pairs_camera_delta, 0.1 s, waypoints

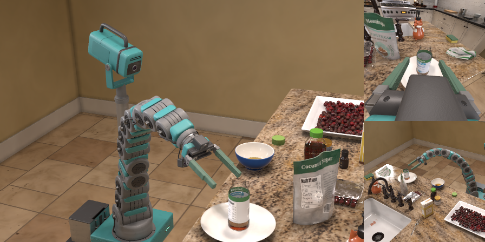R 114 152 1421, 59 61 -53, -78 26 -57, 80. Camera 1755, -3 -92 -40

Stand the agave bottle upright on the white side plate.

position x=-21 y=-26 z=+18 rotation rx=+0.7 ry=+0.1 rz=-0.1
